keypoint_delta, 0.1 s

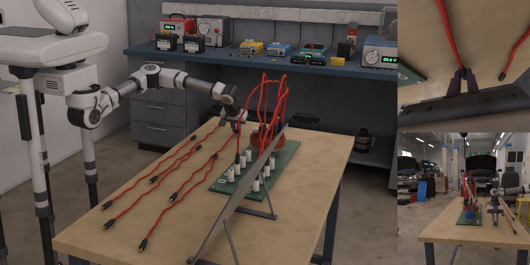R 172 722 1946, 19 87 46, -91 -1 41, 14. Base. Camera 1566, 0 35 94, 100 0 0

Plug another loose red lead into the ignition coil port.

R504473513483506496508508483 B500500500
